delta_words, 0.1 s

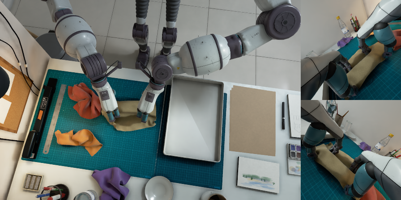R -160 1014 272, 5 100 -1, 21 -2 -98, 53, tips 22 23 153, 30 95 155, 6 97 154. L -16 1014 267, -4 100 -1, 31 2 95, 52, tips 22 -21 153, 30 -93 155, 6 -94 155. Base. Camera 1038, 1 96 29, 100 -1 0

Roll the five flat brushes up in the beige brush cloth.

R left 2 down 3 away 2 tipaway 0 close 5t500503500i500497500m500499500 L right 1 down 1 away 1 tipaway 0 close 16t499496500i500503500m500501500 B500500500
